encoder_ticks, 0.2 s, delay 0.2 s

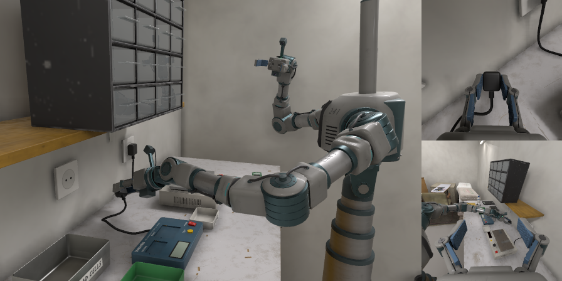R joints 68 46 -2 133 -73 66 4, 346 -127 464, 31 95 -7, 94 -30 17, 96. L joints 67 51 -65 84 -134 28 1, 738 291 72, 87 -26 -43, -45 -79 -41, 35. Torso joints 278. Camera 280 1115 430, 22 -95 -21, -97 -23 3
2817,2572,2025,3561,1214,2800,2089,96,2806,2624,1308,3006,528,2362,2061,35,278

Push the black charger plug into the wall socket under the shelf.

2814,2572,2026,3562,1213,2799,2089,96,2862,2687,1182,2967,576,2131,1928,26,279
